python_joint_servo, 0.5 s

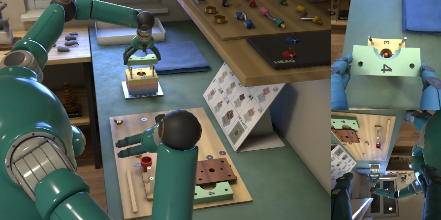R joints 41 67 39 128 132 -102 -105, 302 -243 332, 8 76 -64, -100 10 -1, 126, tips 0 -75 146, 12 74 147, -12 74 147. L joints 126 83 -116 80 -96 78 9, 572 544 172, 10 49 -87, 97 -23 -2, 125, tips 0 73 146, 12 -69 146, -12 -69 146. Torso joints 416. Base. Camera 27 -945 877, 34 78 -52, 91 -40 0
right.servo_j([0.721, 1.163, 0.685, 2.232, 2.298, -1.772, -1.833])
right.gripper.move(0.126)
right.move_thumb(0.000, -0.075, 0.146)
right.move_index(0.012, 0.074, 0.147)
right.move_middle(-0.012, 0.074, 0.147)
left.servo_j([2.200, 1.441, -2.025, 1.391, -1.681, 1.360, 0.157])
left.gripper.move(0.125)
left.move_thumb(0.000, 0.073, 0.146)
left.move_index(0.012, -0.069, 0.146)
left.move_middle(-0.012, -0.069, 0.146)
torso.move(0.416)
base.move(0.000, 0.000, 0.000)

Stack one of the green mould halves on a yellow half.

left.servo_j([2.181, 1.413, -2.035, 1.395, -1.709, 1.365, 0.188])
left.gripper.move(0.110)
left.move_thumb(0.000, 0.036, 0.153)
left.move_index(0.012, -0.039, 0.150)
left.move_middle(-0.012, -0.040, 0.150)
